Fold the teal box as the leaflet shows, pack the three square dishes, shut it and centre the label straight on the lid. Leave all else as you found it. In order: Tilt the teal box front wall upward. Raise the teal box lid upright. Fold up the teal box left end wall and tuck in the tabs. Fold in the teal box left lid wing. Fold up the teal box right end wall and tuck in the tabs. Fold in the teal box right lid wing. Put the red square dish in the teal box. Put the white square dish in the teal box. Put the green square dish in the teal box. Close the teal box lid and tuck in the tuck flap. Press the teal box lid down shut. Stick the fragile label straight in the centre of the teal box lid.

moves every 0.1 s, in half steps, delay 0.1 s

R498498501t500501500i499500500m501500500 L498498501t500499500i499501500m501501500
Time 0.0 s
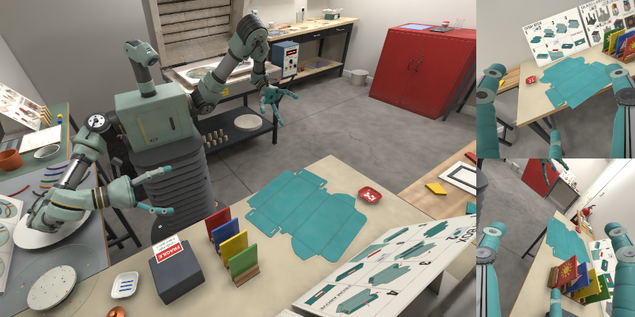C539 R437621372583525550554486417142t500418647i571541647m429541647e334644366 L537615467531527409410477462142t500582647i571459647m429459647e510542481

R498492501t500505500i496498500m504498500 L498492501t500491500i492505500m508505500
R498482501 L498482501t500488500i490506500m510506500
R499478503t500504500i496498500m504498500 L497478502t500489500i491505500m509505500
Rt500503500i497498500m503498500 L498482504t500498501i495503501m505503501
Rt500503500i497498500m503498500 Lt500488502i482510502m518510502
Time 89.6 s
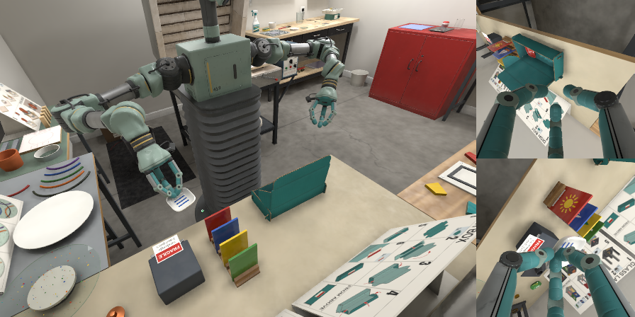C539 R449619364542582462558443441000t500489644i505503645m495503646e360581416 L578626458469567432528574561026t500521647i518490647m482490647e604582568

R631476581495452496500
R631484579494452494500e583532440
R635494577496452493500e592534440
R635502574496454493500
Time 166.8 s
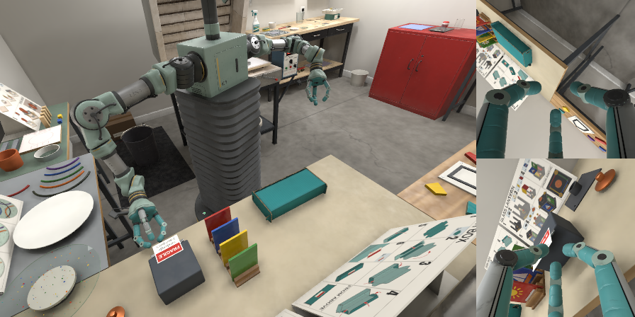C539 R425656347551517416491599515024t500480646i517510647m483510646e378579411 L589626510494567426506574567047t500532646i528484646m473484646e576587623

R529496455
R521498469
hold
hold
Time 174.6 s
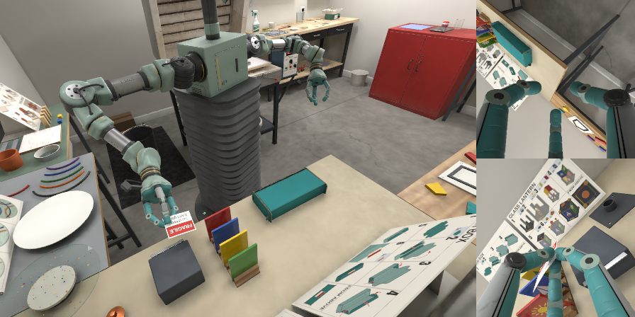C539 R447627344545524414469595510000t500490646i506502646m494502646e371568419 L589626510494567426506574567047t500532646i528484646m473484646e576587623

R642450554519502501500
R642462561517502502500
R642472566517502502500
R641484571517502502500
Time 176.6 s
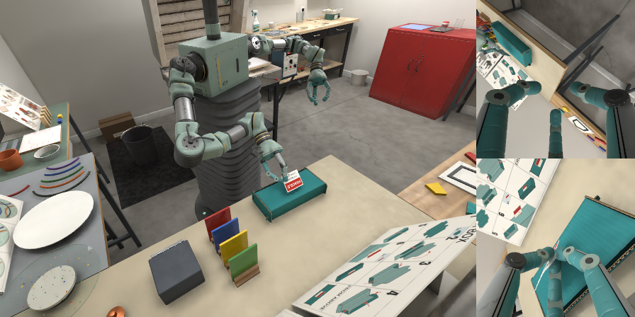C539 R532645397539557428472582550000t500490646i506502646m494502646e454607396 L589626511494567426506574566047t500532646i528484646m473484646e576587623

hold
hold
hold
R497498499
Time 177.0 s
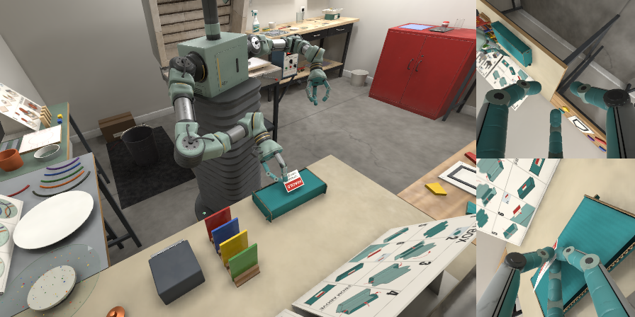C539 R532646397539557428472582550000t500490646i506502646m494502646e454608396 L589626510494567426506574566047t500532646i528484646m473484646e576587623

hold
R495498499
hold
hold
hold
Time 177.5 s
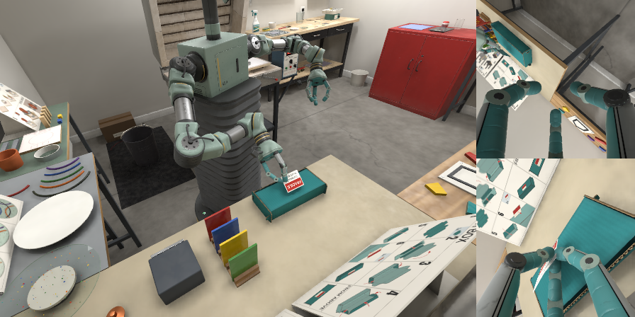C539 R532646397539557428472582550000t500490646i506502646m494502646e454607396 L589626510494567426506574566047t500532646i528484646m473484646e576587623

R498512497514500508500
R499524491527500514500
R499528491539500519500
R499524494543500522500
R497516499545500522500
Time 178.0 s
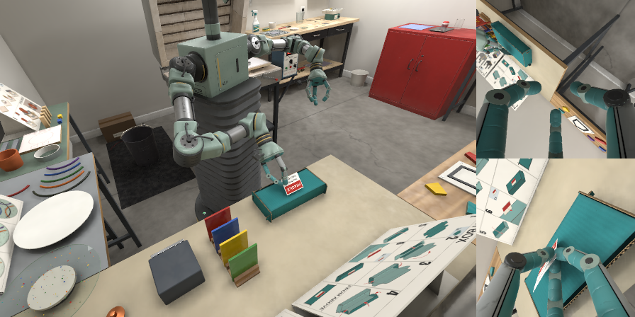C539 R532649396535566434467575558000t500490646i506502646m494502646e453605395 L589626511494567426506574566047t500532646i528484646m473484646e576587623

R497510502546500524500
R497508502546500524500
R497510499545500522500
R499512498545500522500
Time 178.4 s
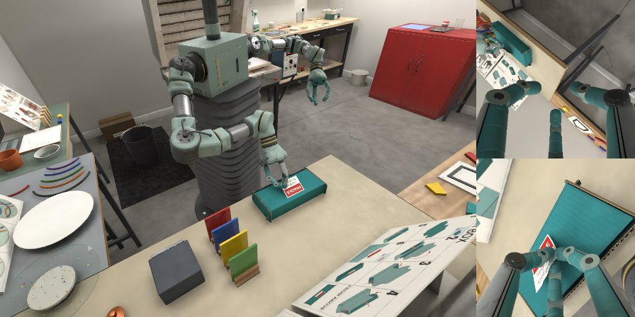C539 R532652397525584452459554573000t500490646i506502646m494502646e453600394 L589626510494567426506575566047t500532646i528484646m473484646e576587623

R500512496545498522500
R501508495545498522500
R503506494544500523500
R503506494540500521500
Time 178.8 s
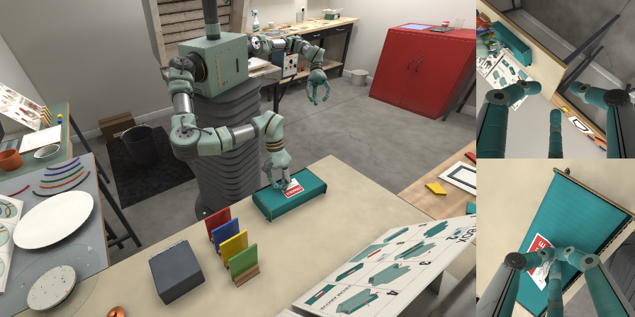C539 R531655397516594471454533582000t500490646i506502646m494502646e455597393 L589626510494567426506574566047t500532646i528484646m473484646e576587623

R503510494533500518500
R501512497523500512500
R499510498
hold
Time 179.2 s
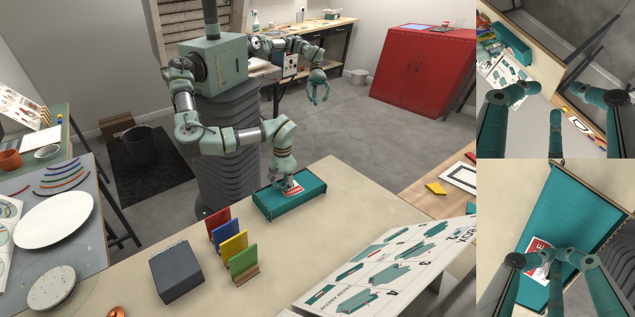C539 R532655396505600492452509587000t500491645i506504647m494504646e459595393 L589626511494567426506574566047t500532646i528484646m473484646e576587623

hold
hold
R497502502
R497498502
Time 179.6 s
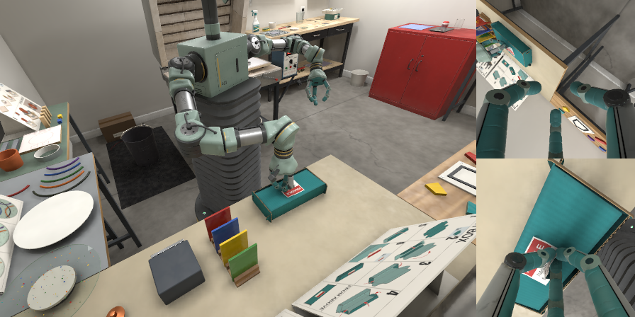C539 R532655396504600494452507587000t500491645i506504647m494504646e460595393 L589626511494567426506574566047t500532646i528484646m473484646e576587623

R495496503500496500500
R492496507500494500500
R492502507
R492506507
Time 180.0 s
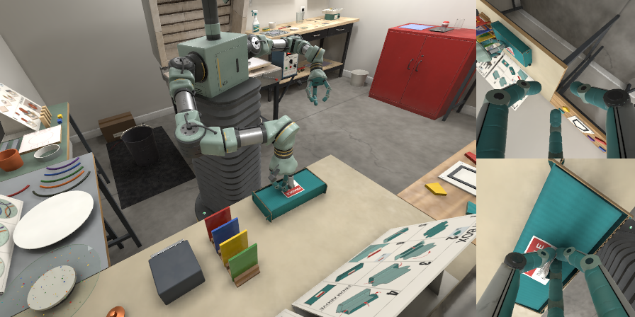C539 R532655396504600494451507587000t500491646i506504647m494504646e459595393 L589626510494567426506574567047t500532646i528484646m473484646e576587623

R493508504
hold
hold
R496506500
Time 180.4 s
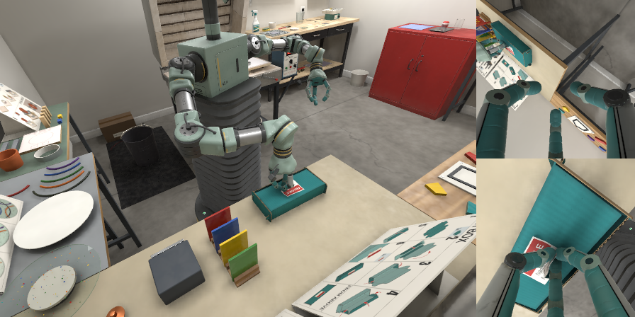C539 R532655397504600494449507586000t500491646i506504647m494503646e459595393 L589626511494567426506575566047t500532646i528484646m473484646e576587623

hold
hold
R492506507t500506497i492495495m508495495
R490506510t500502499i497498498m503498498
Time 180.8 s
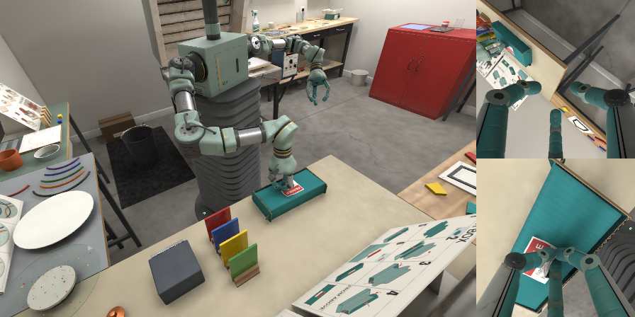C539 R531655397504600494449507586000t500491646i505503646m494503646e459595393 L589626511494567426506575566047t500532646i528484646m473484646e576587623

R489508513501500502500t500499500i501500500m499500500
R489508513i501501500
R488510511504500502500t500499500i502502500m499501500
R488510511i501502500
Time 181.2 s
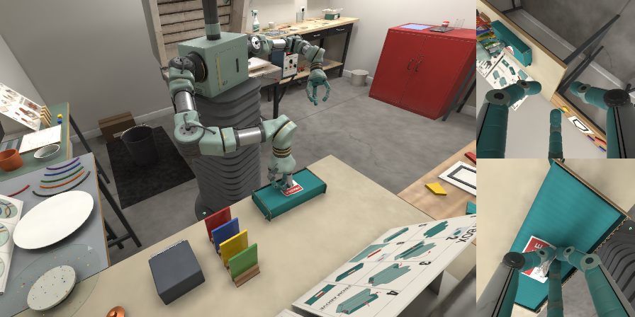C539 R531656398504600494449507586001t500489646i506503646m493503646e458595393 L589626510494567426506574566047t500532646i528484646m473484646e576587623

R488510511505500504500t500495500i506504500m494505500
R488510511505500504500t500495500i508505500m493505500
R488508511505500504500t500485501i517510501m485510501
R490506510505500504500t500488502i514507502m489508502
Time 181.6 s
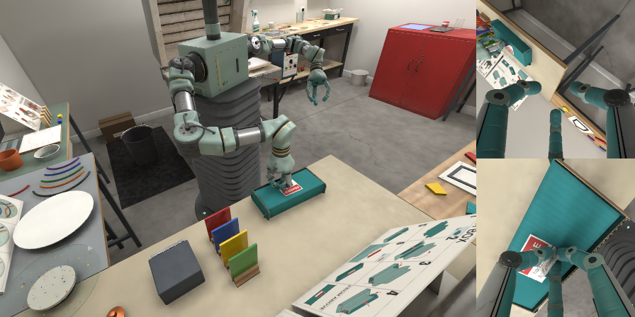C539 R530656399503600496449505586006t500487644i507505645m490505645e458595393 L589626511494567426506575566047t500532646i528484646m473484646e576587623

R490504510t500478503i522511502m482511502
R492506507504500502500t500478502i520511501m482511501
R493506504t500479502i518510500m484510500
Rt500484501m489507499
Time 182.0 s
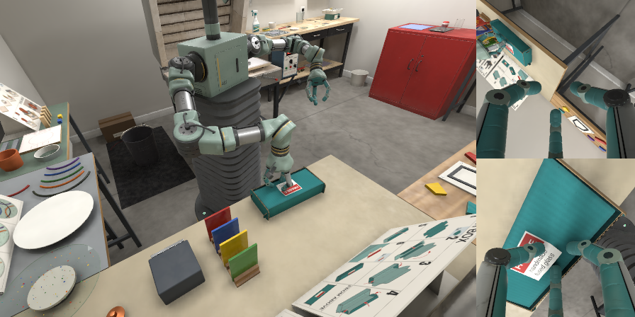C539 R529656401502600498449503586043t500471645i526515646m474515646e458595393 L589626511494567426506575566047t500532646i528484646m473484646e576587623

Rt500489502i505503500m498501500
Ri495498501m507496501
Rt500494503i490495501m509494501
Rt500495503i490494501
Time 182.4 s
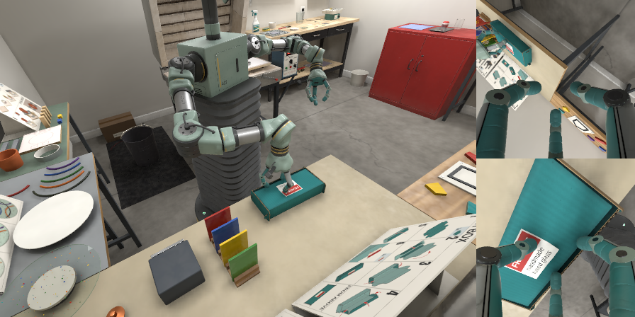C539 R529656402502600498449502586062t500462645i536520646m467520646e458595393 L589626511494567426506575566047t500532646i528484646m473484646e576587623

Rt500497503i490495500m504497500
Rt500498502i493496499
Rt500498502i498499500
Rt500499502
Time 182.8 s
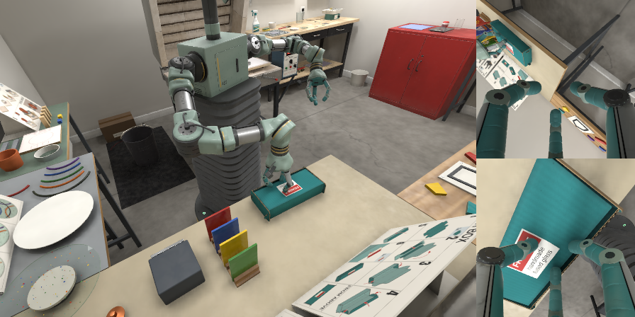C539 R529655401502600498449503586047t500464647i525514647m474515647e458595393 L589626511494567426506575566047t500532646i528484646m473484646e576587623

Ri502501500
R496504500t500499501
R496496500t500500501
R496488500 L497498499
R496482500t500501500
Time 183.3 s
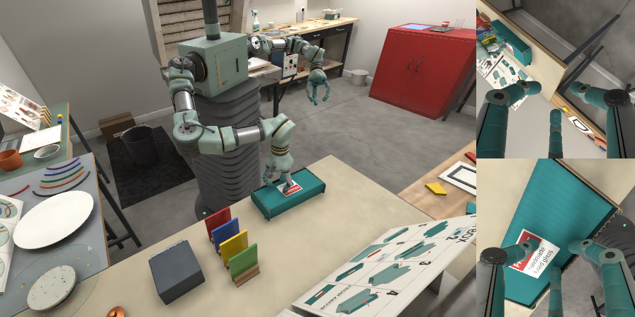C539 R529655401502600498449503586047t500465648i525515646m474515647e458594393 L589626511494567426506575566047t500532646i528484646m473484646e576587623

R507480505t500502499
R523484512500504500500t500505499
R535494517
R538502517500506500500t500503499
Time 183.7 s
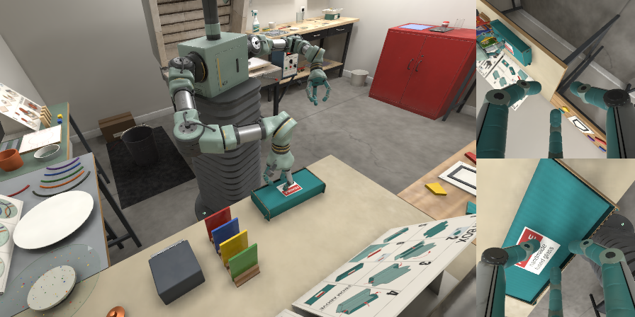C539 R530653402501600499449502586045t500467647i526515646m474515647e459593393 L589626510494567426506574566047t500532646i528484646m473484646e576587623

R528514512
R516522507
R504522502
R498514501
